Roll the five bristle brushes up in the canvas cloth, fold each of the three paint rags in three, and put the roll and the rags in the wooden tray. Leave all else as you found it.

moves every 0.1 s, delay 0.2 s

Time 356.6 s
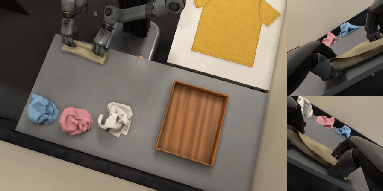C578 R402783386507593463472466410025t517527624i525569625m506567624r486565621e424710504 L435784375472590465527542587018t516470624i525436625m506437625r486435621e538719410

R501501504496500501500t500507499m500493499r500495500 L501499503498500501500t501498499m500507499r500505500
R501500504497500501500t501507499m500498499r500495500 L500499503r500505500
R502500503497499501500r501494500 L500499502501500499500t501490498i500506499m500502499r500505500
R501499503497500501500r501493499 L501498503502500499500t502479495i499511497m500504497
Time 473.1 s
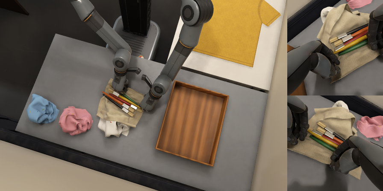C578 R478785321524597505449517416004t517536624i524558625m506556625r487557621e428691402 L502786302493597523547483587004t517463624i524443625m506443625r487443621e548668362

hold
hold
hold
R500500501
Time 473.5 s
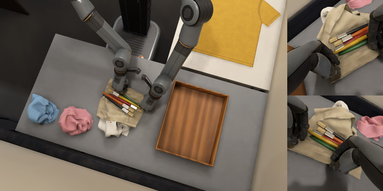C578 R478785321524597505449517416005t517536624i524558625m506558624r487557621e428691402 L502786302493597523547483587004t517463624i524443625m506443625r487443621e548668362

L500500501
R499501502501499500500m500499500 L500500502
R498501503 L499501504
R498500505500498500500 L498501507
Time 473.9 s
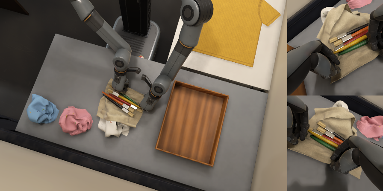C578 R478785321524597505449517416005t517536624i524558625m506558624r487557621e428691402 L502786302493597523547483587004t517463624i524443625m506443625r487443621e548668362

R497500508500497500500 L497500510
R494500511500496500500 L496500513
R493500513500495500500 L495500515
R493500515500495500500 L495500516
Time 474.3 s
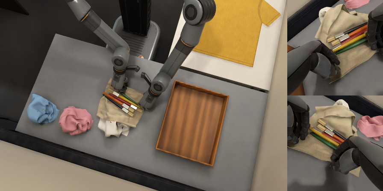C578 R477785324523597507452517414004t517536624i524558625m506557624r487557621e424691401 L501786305493597523547483587004t517463624i524443625m506443624r487443621e550668363

R493500516500495500500 L494500517
R493500515500495500500 L494500518m500499500
R493500515500495500500 L494500517
R493500515501495500500 L494501517
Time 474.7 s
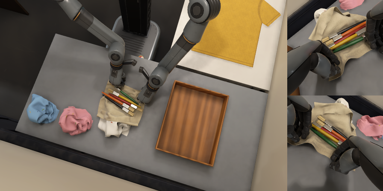C578 R474785330523597508459517410004t517536624i524558625m506557624r487557621e413691401 L499786313493597523547483587004t517463624i524443625m506443624r487443621e555668365

R492501515501494500500 L494501518
R492501515500494500500e482496501 L494501518
R493500515500495499500 L494500517
R493499515500495499500 L494501518m500500501
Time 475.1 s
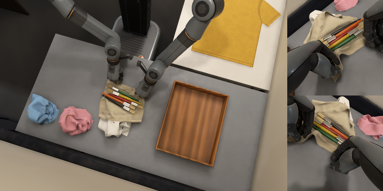C578 R470785337522597510466517407004t517536624i524558625m506557624r487557621e404691402 L496786320493597523547483587004t517463624i524443625m506443624r487443621e559670367

R493500516501495500500 L494501517
R494500515501495500500 L496501518
R495500515500496500500 L497501518
R497500515500496500500 L499501518
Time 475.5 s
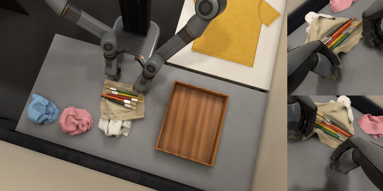C578 R467785344521597512473517405004t517536624i524558625m506557624r487557621e397689403 L493786328493597523547483587004t517463624i524443625m506443625r487443621e562671370

R500500516500496500500 L500501518
R502501516500497500500e494498502 L502501518
R503501516500498500500 L504501518
R503500516500498500500 L504501518
